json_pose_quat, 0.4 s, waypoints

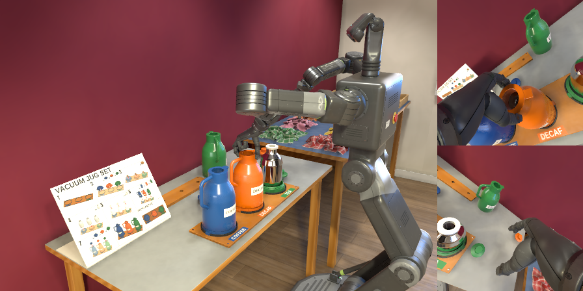R 400 -179 343, 0 0 -100, 100 0 0, 91, tips 15 -7 124, 24 98 127, 6 100 125, -10 40 66, -22 39 60. L 403 199 252, -1 0 -100, -100 -7 1, 67, tips 16 -7 125, 23 -88 125, 6 -88 125, -10 -42 56, -22 -41 51. Base. Camera -392 1457 811, 57 -75 -33, -80 -60 -2
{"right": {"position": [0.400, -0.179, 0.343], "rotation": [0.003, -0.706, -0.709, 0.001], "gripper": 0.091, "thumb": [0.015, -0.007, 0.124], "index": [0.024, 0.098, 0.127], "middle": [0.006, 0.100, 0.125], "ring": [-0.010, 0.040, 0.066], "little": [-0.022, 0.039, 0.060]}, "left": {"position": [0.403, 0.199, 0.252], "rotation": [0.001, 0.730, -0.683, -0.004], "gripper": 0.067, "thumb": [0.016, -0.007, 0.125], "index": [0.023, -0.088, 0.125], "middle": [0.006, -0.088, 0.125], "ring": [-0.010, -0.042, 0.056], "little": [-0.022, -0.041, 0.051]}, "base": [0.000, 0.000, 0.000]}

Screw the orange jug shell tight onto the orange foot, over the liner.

{"right": {"gripper": 0.092, "index": [0.023, 0.102, 0.125], "middle": [0.006, 0.101, 0.125], "little": [-0.021, 0.039, 0.060]}, "left": {"position": [0.401, 0.199, 0.250], "rotation": [0.002, 0.451, -0.892, -0.003], "gripper": 0.052, "thumb": [0.018, -0.052, 0.114], "index": [0.022, -0.064, 0.122], "middle": [0.006, -0.065, 0.120], "little": [-0.021, -0.041, 0.052]}}
